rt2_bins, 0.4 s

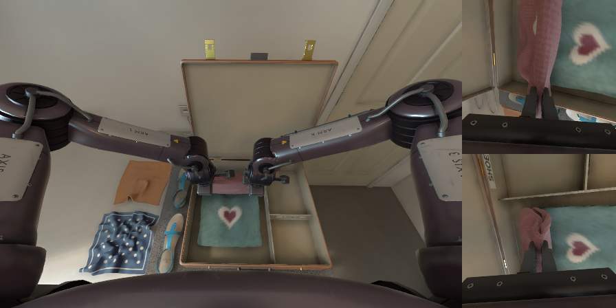R 470 -87 231, 35 -1 -94, -94 1 -35, 7. L 474 89 232, 34 0 -94, -94 1 -34, 8. Base. Head 0 52. Camera 133 0 854, 62 0 -79, 0 -100 0

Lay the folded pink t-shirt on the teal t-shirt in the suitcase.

0 114 129 115 128 130 127 244 113 129 115 128 128 128 239 128 128 128 128 128
